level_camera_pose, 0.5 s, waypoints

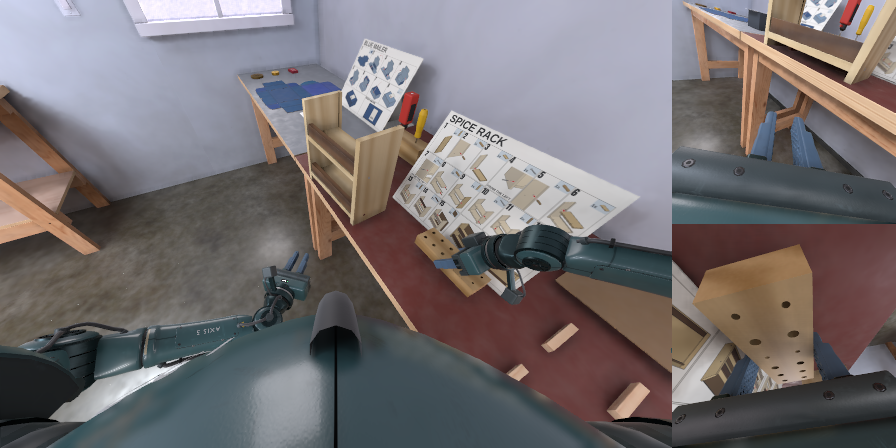R 286 480 307, -25 86 45, -88 0 -47, 60. L -102 551 356, 24 19 95, 97 0 -25, 20. Base. Head 0 49. Camera 1310, 0 75 66, 100 0 0
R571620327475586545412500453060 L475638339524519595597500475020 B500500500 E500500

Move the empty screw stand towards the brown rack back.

R588575333475585545413500451050
